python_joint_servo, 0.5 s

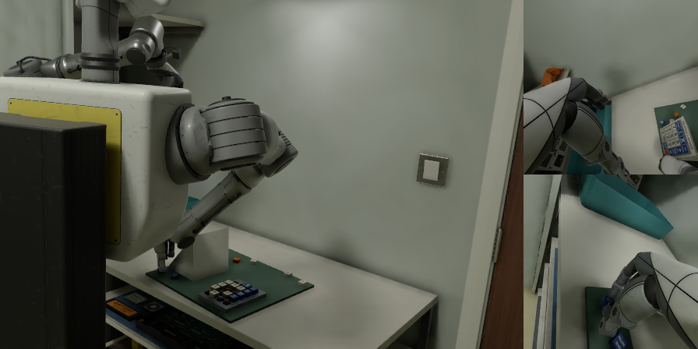R joints 83 11 -120 91 23 -45 110, 555 158 26, 0 0 -100, 83 55 0, 5, tips 17 35 122, 19 65 124, 7 47 74, -11 44 66. L joints 80 60 -46 128 72 -102 79, 591 160 493, 0 0 -100, -100 0 0, 104, tips 9 10 133, 25 -112 135, 6 -113 135, -11 -113 131. Torso joints 828. Base. Camera -667 -537 621, 93 30 -20, 32 -94 7
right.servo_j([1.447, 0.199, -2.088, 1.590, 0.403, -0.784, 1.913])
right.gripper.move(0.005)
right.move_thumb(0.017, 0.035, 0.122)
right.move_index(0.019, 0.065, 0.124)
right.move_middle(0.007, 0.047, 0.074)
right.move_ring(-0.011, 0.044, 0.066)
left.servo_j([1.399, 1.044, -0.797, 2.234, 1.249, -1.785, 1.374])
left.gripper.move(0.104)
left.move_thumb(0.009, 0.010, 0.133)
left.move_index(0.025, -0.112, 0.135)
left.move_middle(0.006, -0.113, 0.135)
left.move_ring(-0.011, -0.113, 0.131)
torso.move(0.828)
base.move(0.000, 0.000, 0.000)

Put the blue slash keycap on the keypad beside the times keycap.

right.servo_j([1.624, 0.374, -2.121, 1.757, 0.351, -0.446, 1.669])
right.gripper.move(0.000)
right.move_thumb(0.018, 0.041, 0.120)
right.move_index(0.020, 0.060, 0.121)
right.move_middle(0.007, 0.047, 0.071)
right.move_ring(-0.011, 0.045, 0.063)
left.servo_j([1.400, 1.042, -0.793, 2.233, 1.251, -1.790, 1.373])
torso.move(0.826)
